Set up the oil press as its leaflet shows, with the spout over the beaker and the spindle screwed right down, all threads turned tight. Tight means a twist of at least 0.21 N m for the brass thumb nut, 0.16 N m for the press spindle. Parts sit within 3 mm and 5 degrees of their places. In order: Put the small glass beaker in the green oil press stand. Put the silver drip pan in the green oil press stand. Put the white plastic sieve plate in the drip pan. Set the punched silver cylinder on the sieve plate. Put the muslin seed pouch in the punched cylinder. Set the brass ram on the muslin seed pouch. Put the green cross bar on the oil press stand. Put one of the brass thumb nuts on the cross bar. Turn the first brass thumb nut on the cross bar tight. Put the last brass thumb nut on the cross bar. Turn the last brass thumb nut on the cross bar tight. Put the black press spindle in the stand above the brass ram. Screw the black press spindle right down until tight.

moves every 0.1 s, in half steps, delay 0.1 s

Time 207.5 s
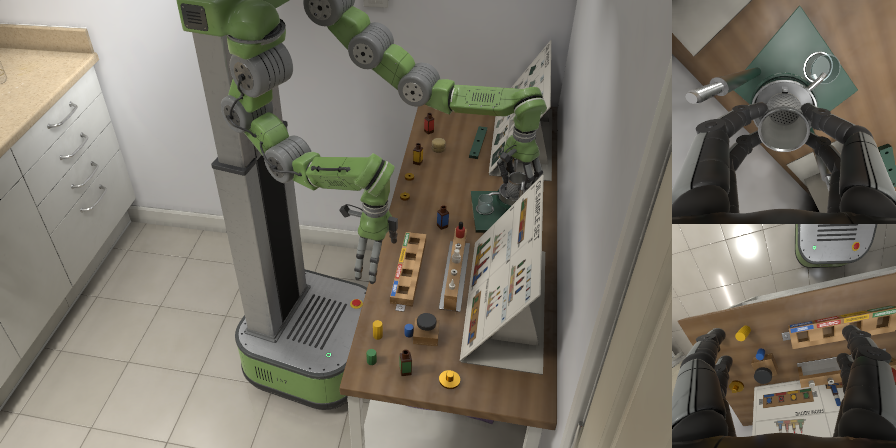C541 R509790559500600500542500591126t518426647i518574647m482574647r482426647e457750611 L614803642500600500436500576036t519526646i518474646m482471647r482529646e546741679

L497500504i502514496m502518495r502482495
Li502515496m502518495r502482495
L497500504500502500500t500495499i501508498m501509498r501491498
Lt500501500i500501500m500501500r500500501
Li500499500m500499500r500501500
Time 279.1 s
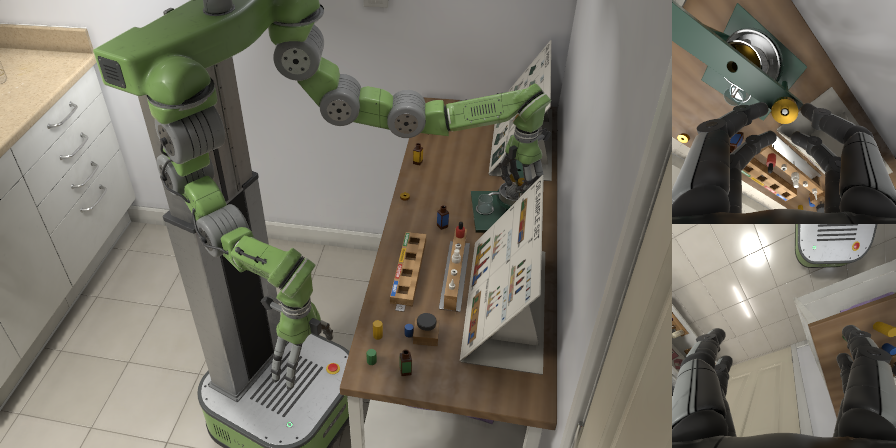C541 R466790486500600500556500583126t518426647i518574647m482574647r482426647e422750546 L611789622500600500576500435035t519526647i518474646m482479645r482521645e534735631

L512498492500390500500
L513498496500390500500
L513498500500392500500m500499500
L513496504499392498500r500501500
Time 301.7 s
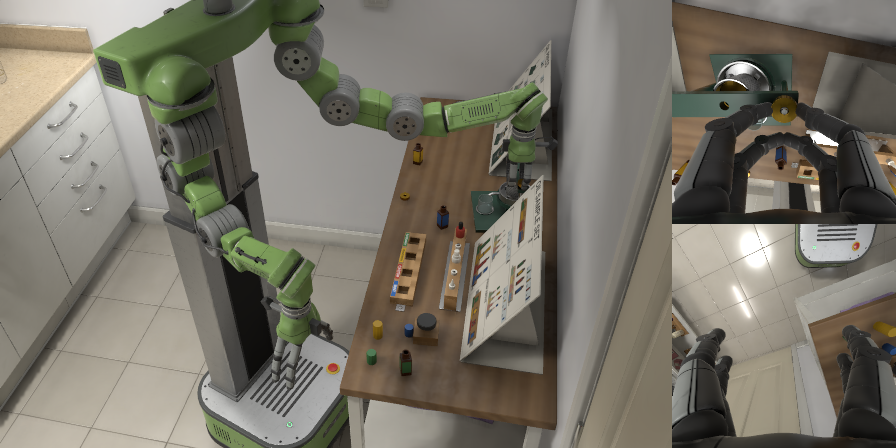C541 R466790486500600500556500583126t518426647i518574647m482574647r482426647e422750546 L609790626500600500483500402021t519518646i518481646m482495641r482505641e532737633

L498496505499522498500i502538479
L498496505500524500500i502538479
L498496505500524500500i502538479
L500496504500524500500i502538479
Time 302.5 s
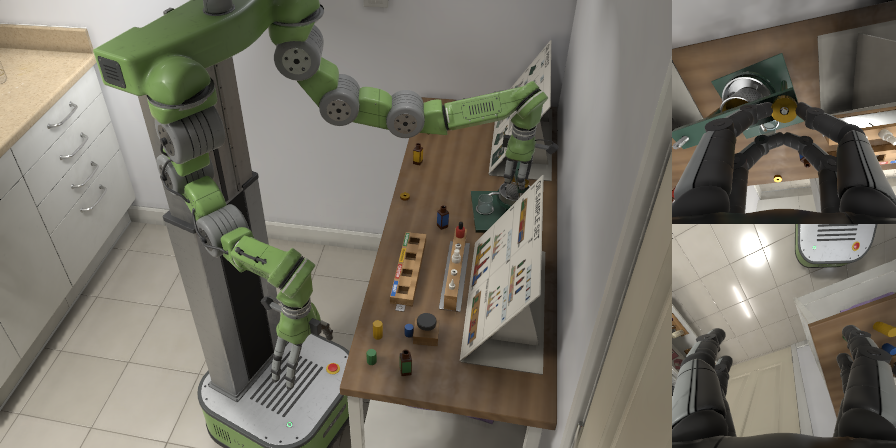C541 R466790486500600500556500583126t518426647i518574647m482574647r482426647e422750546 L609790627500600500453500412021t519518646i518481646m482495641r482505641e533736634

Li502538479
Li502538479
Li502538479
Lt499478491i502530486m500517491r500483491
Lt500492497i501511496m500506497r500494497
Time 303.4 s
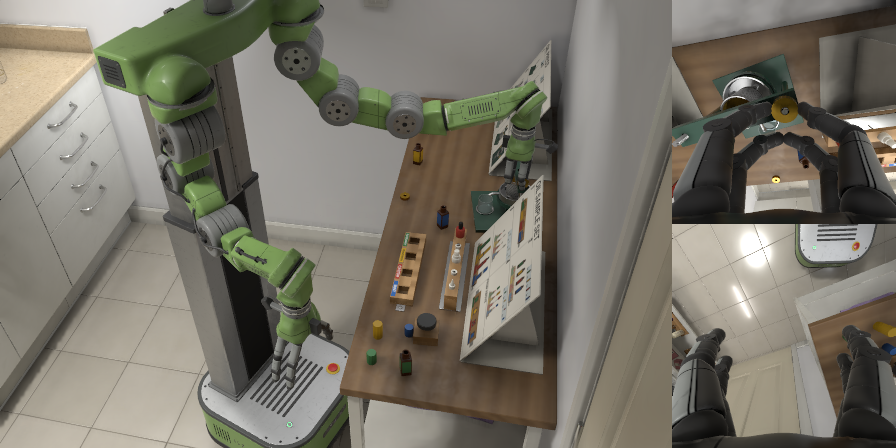C541 R466790486500600500556500583126t518426647i518574647m482574647r482426647e422750546 L609790626500600500477501403027t520522647i518479647m482493642r482508642e532737633

L495498485498402501500t500505500i500495500m500492501r500508501
L499498485500394500500t499506500m500487503r500513503
L504498485500392500500m500486504r500513504
L504500485500392500500t499500500i500499500m500489503r500510503
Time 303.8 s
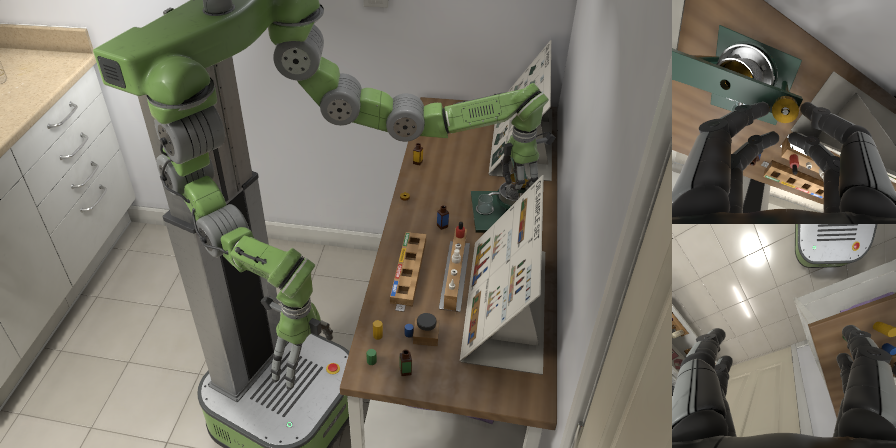C541 R466790486500600500556500583126t518426647i518574647m482574647r482426647e422750546 L609790623500600500544500410036t519527647i518475647m482482644r482518645e533738632

L507498487500392500500r500506502
L509498491499392498500m500496501r500504501
L512498492499394498500
L509498496500414500500
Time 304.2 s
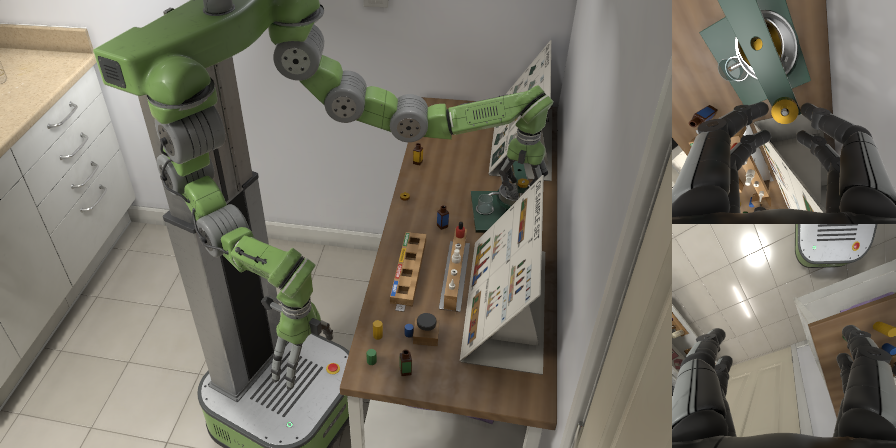C541 R466790486500600500556500583126t518426647i518574647m482574647r482426647e422750546 L612790621500600500595500469035t519526647i518475647m482476646r482524647e536737631

L506496499500438500500
L502498499500466500500
L498498501500486500500
hold
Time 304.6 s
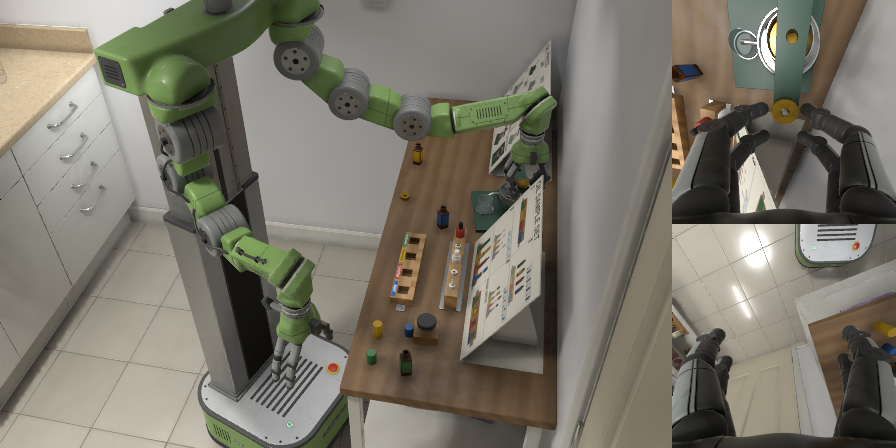C541 R466790486500600500556500583126t518426647i518574647m482574647r482426647e422750546 L613790620500600500600500499035t519526647i518475647m482475646r482525647e537736631

hold
hold
L497498499t500494500i500506500m500505500r500494500
Lt500488500i500511500m500511500r500489500
L497498499500502500500t500493498i500510497m500509497r500490497
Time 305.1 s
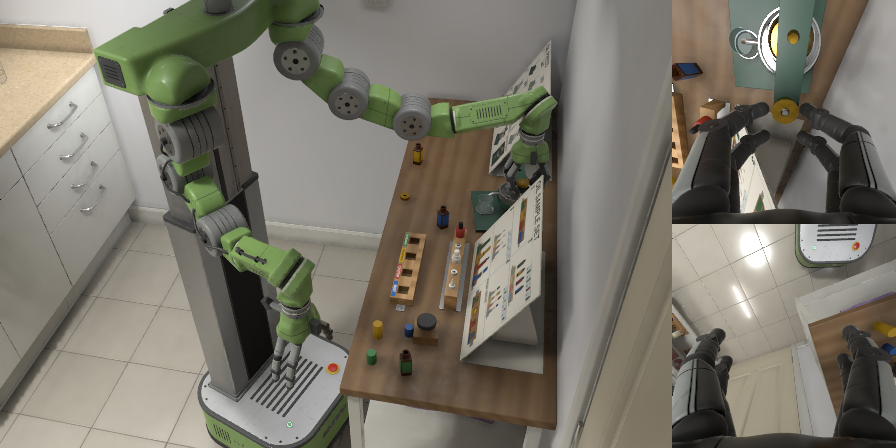C541 R466790486500600500556500583126t518426647i518574647m482574647r482426647e422750546 L613790620500600500600500499027t519522647i518479647m482479647r482520647e537736631

Lt500485493i500521491m500520491r500480491
Lt500477488i500534482m500529484r500471484
L497496499499502498500t500474487i500536480m500527484r500473484
Lt500472487i500537480m500521489r500479488
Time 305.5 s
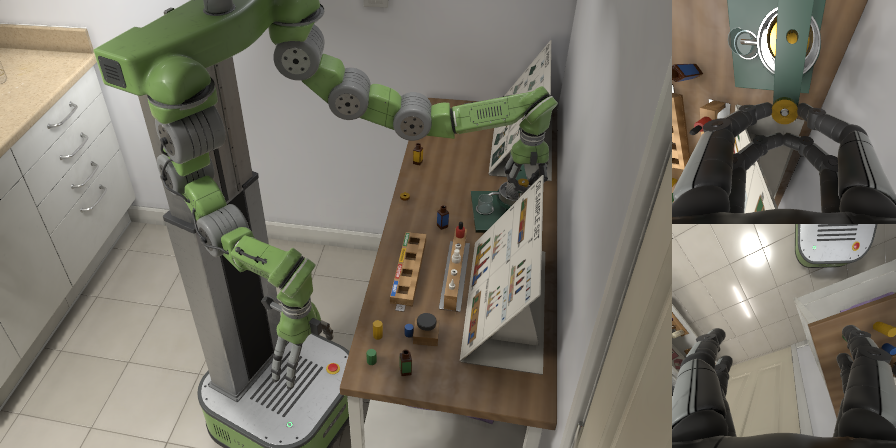C541 R466790486500600500556500583126t518426647i518574647m482574647r482426647e422750546 L613790621500600500600500497023t519520646i518481646m482495640r482505640e537736631

L495496498500502500500
L495496498502510499500t499473488
L493494499502520499500
L493494499500524500500
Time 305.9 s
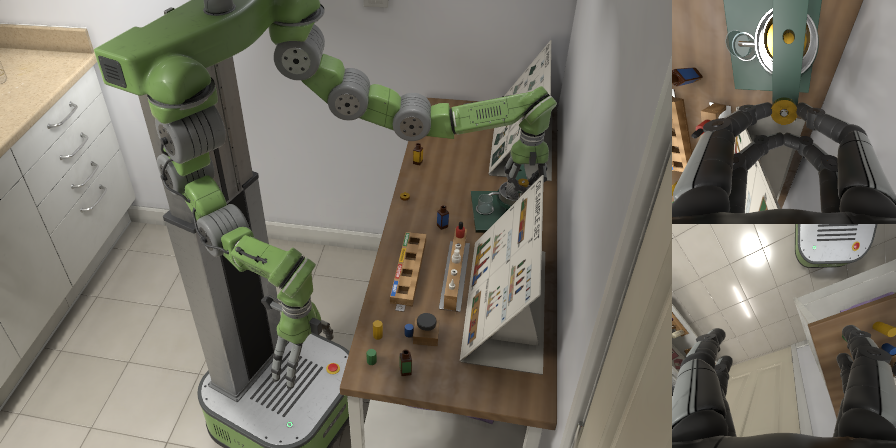C541 R466790486500600500556500583126t518426647i518574647m482574647r482426647e422750546 L613790620500600500599500490022t519519646i518481646m482495641r482505641e536737631

L493496499500524500500t500477490i500532485m500516492r500484492
L491496500500524500500t500477490i500534483m500517491r500482491
L492496502500524500500t500474488i500537480m500521488r500479488
L492496502500524500500
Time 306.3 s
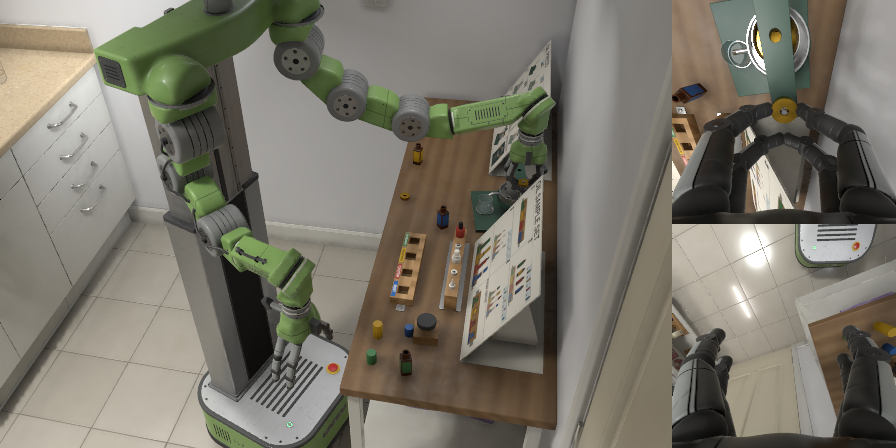C541 R466790486500600500556500583126t518426647i518574647m482574647r482426647e422750546 L612790620500600500596500472021t519519646i518481646m482495641r482505641e536737631

L492496502500524500500
L494496501500526500500
L494496501502526499500
L492496502502524499500
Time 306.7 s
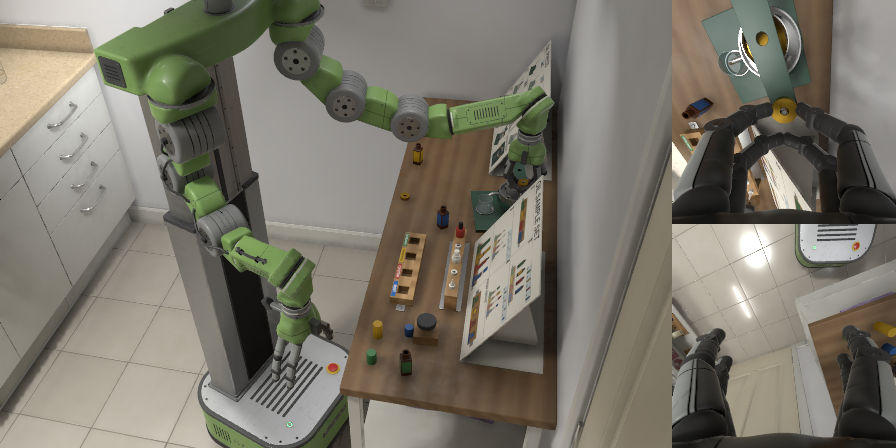C541 R466790486500600500556500583126t518426647i518574647m482574647r482426647e422750546 L611790621500600500589500454021t520519646i518482646m482495641r482505641e535737631

L495496503500522500500
L495496503500516500500
hold
hold
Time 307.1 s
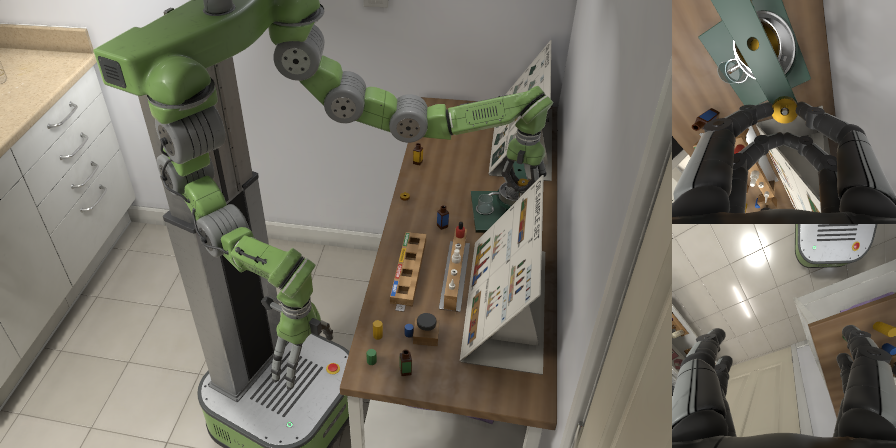C541 R466790486500600500556500583126t518426647i518574647m482574647r482426647e422750546 L611790621500600500585500447021t520519646i518482646m482495641r482505641e535738631

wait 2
L497496499500504500500
L496496500500506500500
L496496500500512500500t498474487i501536480
L495498503500520500500i501536480
L495496503500524500500i502536480
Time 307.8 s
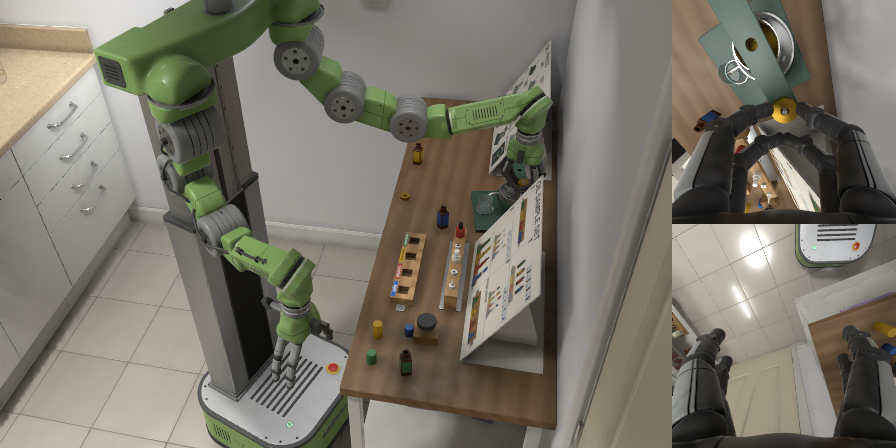C541 R466790486500600500556500583126t518426647i518574647m482574647r482426647e422750546 L611790621500600500582500442021t520519646i518481646m482495641r482505641e535738631

L495496503500526500500i502536480
L495498503499526498500i502536480
L495498503499526498500i502536480
L495496503502526499500i502537480
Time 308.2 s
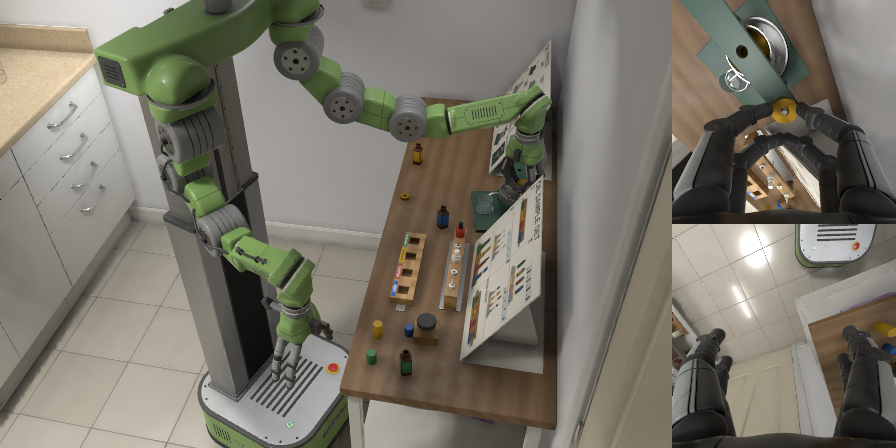C541 R466790486500600500556500583126t518426647i518574647m482574647r482426647e422750546 L610790622500600500569499428022t520519646i518481646m482495641r482505641e534738632

L495496503502524499500i502536480
L496498502500516500500i502537480
Li502537480
Li503537480
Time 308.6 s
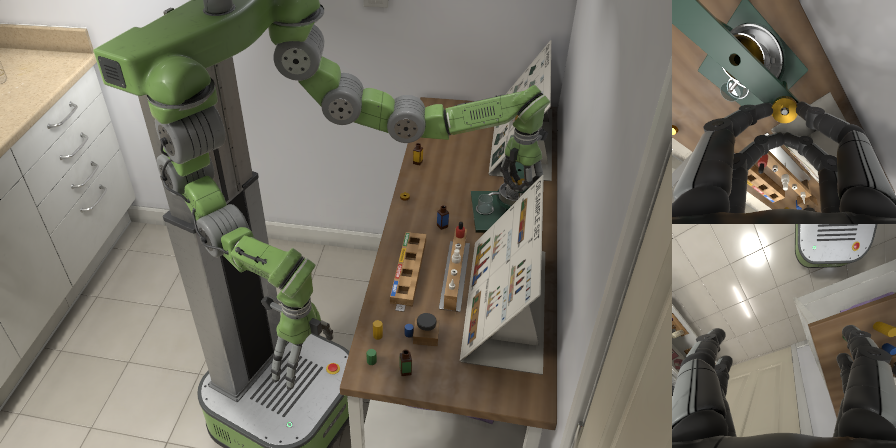C541 R466790486500600500556500583126t518426647i518574647m482574647r482426647e422750546 L610790622501600500561500421022t520519646i518481646m482495641r482505641e534738632

Li503536480
Li503536480
Li503536480
Li503536480
L491496496500502500500i503536480
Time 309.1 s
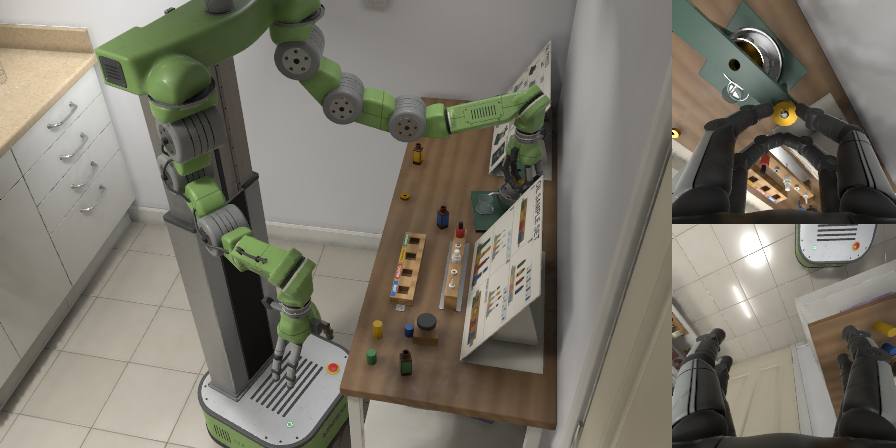C541 R466790486500600500556500583126t518426647i518574647m482574647r482426647e422750546 L610790623501600500560500420021t519519646i518482646m482495641r482505641e534738632

L491496496500504500500i503536480
L490498498500510500500i503536480
L490496498500518500500i503536480
L488496499498524501500i503536480
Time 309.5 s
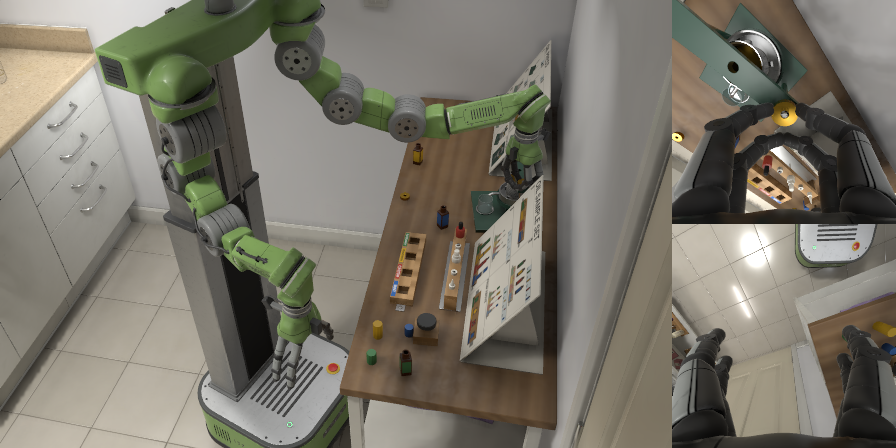C541 R466790486500600500556500583126t518426647i518574647m482574647r482426647e422750546 L610790623501600501554500416020t519518646i518482646m482495641r482505641e533738632

L488498499498526501500i503536480
L488498499500526500500i503535480
L488496499501526502500i503535481
L487496497501524502500i503534481
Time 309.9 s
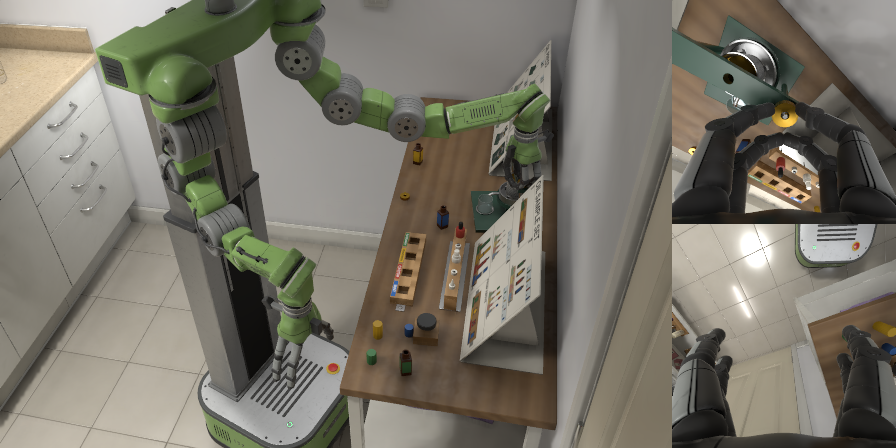C541 R466790486500600500556500583126t518426647i518574647m482574647r482426647e422750546 L610790624500600500536500407019t520518646i518483645m482495641r482505641e533738632

L488496499500526500500i503534481
L488498499500526500500i503534481e496506502
L488498499498526501500i503534481e498504501
L488496499498526501500i503534481e498502501
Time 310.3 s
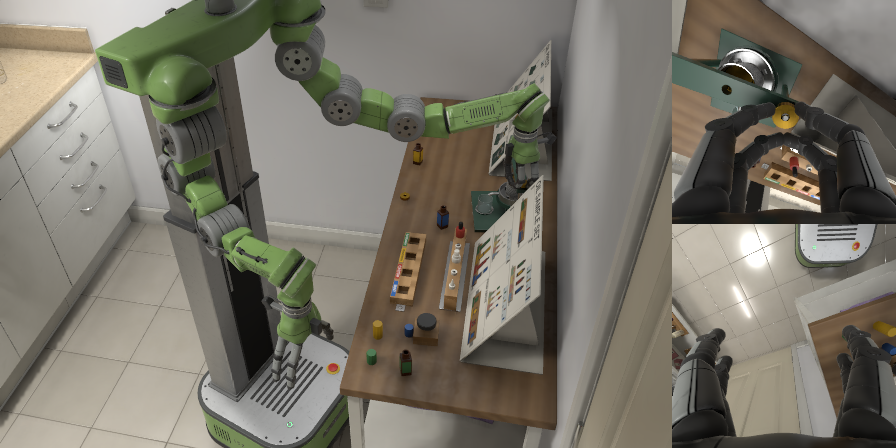C541 R466790486500600500556500583126t518426647i518574647m482574647r482426647e422750546 L610790624501600500521500402016t520517645i518484645m482495641r482505641e533738633

L487496500500524500500i504533482e498500501
L487498500500516500500t499479490i504527485m500523487r500476486e498500501
Li504525487r500477487e500498500
L488496499t499481491i504524487m500522488r500478487
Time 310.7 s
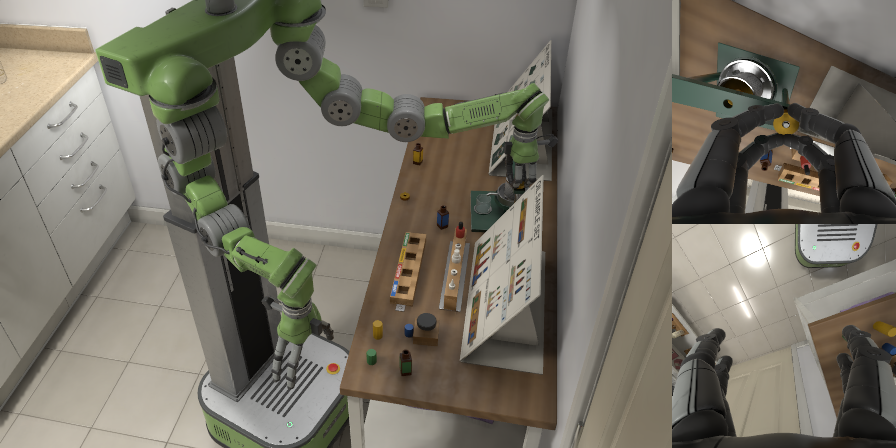C541 R466790486500600500556500583126t518426647i518574647m482574647r482426647e422750546 L610790624501600500509500400003t519511644i518492643m482495641r482505642e533738633

Lt498483492i504523488m500520489r500479489
L496496500500500500500t498486493i504519490m500516491r500483491
Li504519490
Li504519490
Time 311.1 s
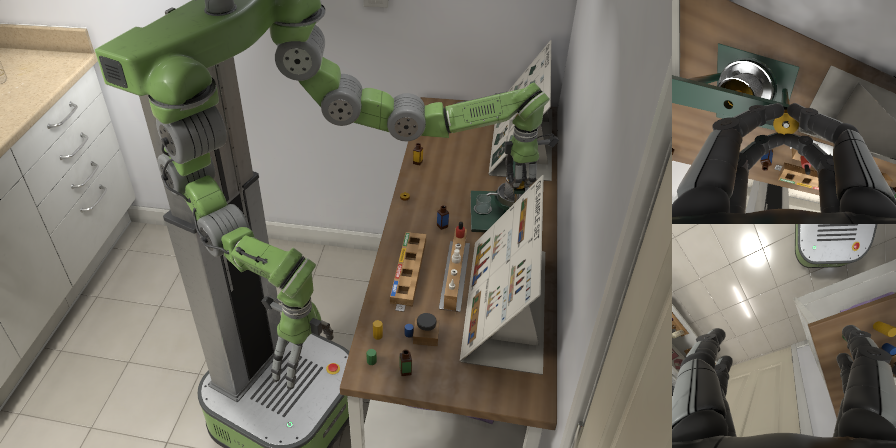C541 R466790486500600500556500583126t518426647i518574647m482574647r482426647e422750546 L610790624501600500508500400003t519511644i518492643m482495642r482505642e533737633

Lt499485493i504518491
L496498500500500500500i504518491
Li504518491
hold
Lm500516491
